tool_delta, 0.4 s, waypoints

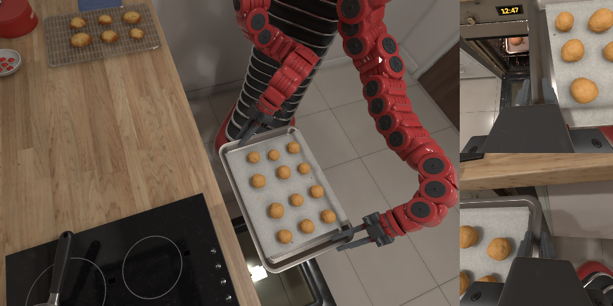R 104 774 418, -46 79 -40, -34 26 90, 15. L 389 775 91, -63 74 -23, -36 -2 93, 20. Camera 1382, 8 90 43, 100 -9 0

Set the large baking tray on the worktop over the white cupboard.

R545478435500500499485 L556503440501501501480
